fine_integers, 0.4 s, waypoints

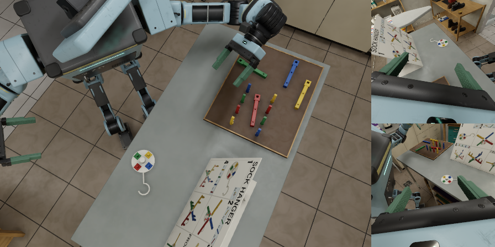R 393 -265 310, 9 89 -44, 100 -9 3, 110. L 447 343 295, 28 -83 -48, -92 -9 -38, 110. Base. Camera 846 37 1058, -36 14 -92, 43 90 -4
39304,-26548,31027,-16111,-15045,-10313,10955,44698,34319,29526,15922,-18037,13121,11000,0,0,0

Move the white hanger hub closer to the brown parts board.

42417,-20763,23828,-16813,-14822,-10278,4868,44715,34323,29509,15923,-18034,13118,11000,-6,10,-1
